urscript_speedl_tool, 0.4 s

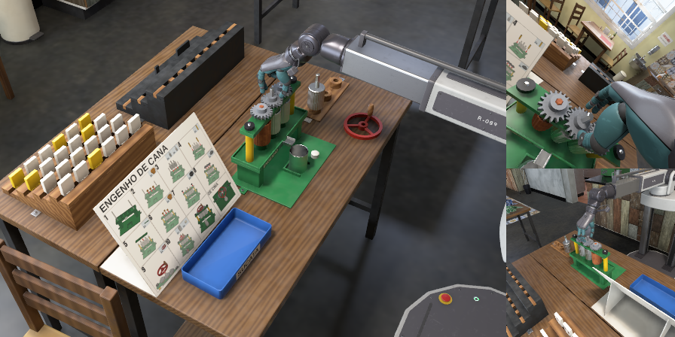R 53 1054 1384, 0 100 0, -86 0 51, 43, tips 15 18 122, 24 77 123, 6 77 123, -8 31 78, -19 32 71. Base. Camera 1324, 0 70 71, 100 0 0

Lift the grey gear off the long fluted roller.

speedl(in_tool([0.001, 0.000, 0.022, 0.00, 0.00, 0.00]), a=5)
rq_move(136)
set_thumb([0.000, 0.005, -0.001])
set_index([0.000, -0.004, 0.000])
set_middle([0.000, -0.003, 0.000])
set_ring([0.000, 0.000, 0.000])
set_little([0.000, 0.000, 0.000])
set_base([0.000, 0.000, 0.000])
